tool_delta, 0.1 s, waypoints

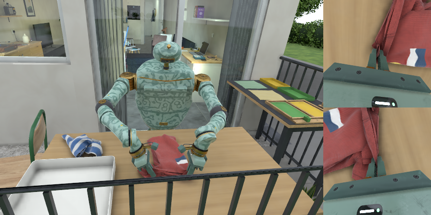R -13 659 682, 50 87 -6, 3 -8 -100, 4. L 146 653 672, -26 96 -9, -6 8 99, 7. Base. Camera 1461, 2 43 90, 100 -4 0

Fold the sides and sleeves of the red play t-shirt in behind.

R497502502500500500497 L496496504502499500501 B500501500
